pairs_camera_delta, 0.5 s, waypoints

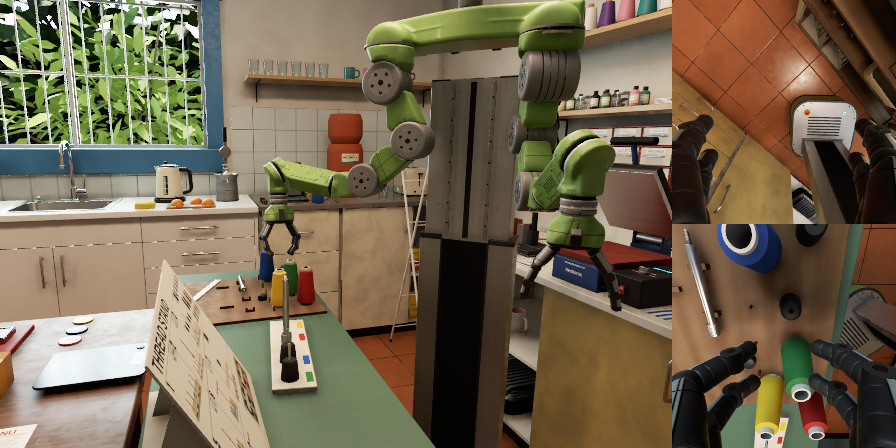R -177 87 1433, 3 100 3, 95 -4 30, 49, tips 19 -32 147, 18 33 147, -18 32 146, -18 -32 147. L 432 129 833, -1 98 18, -88 -9 47, 126, tips 18 74 147, 18 -74 147, -18 -74 147, -18 74 147. Base. Camera 484, 1 -98 -18

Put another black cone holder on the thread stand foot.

R: position x=+8 y=+39 z=+23 rotation rx=+0.9 ry=-1.4 rz=-0.6 grip=+1 thumb thumb_x=+0 thumb_y=+1 thumb_z=+0 index index_x=+0 index_y=+0 index_z=+0 middle middle_x=+0 middle_y=+0 middle_z=+0 ring ring_x=+0 ring_y=+0 ring_z=-1 | L: position x=-1 y=+0 z=+0 | base forward=+0 left=+0 turn_left=+0.0
